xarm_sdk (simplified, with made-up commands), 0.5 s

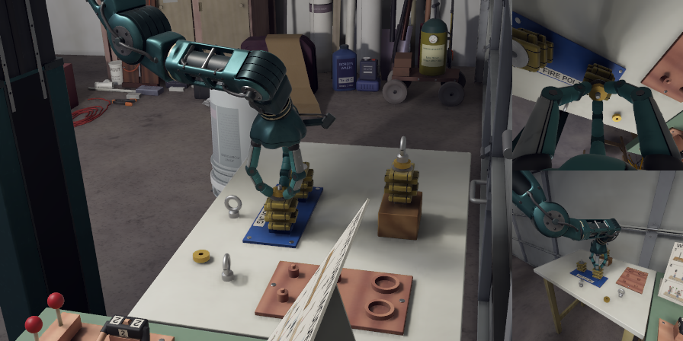R 523 18 91, -1 0 -100, 15 -99 0, 23, tips 0 -20 152, 17 10 152, -17 10 152. Base. Camera 1071 -977 647, -47 78 -42, 87 49 -5
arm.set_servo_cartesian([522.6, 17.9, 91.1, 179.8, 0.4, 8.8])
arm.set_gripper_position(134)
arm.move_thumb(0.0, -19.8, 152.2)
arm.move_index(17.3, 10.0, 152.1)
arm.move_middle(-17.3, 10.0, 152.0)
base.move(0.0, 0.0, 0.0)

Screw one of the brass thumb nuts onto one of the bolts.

arm.set_servo_cartesian([521.3, 17.5, 91.0, 179.6, 0.3, -54.3])
arm.set_gripper_position(49)
arm.move_thumb(0.0, -8.2, 147.2)
arm.move_index(4.5, 2.1, 145.0)
arm.move_middle(-4.4, 2.1, 145.1)
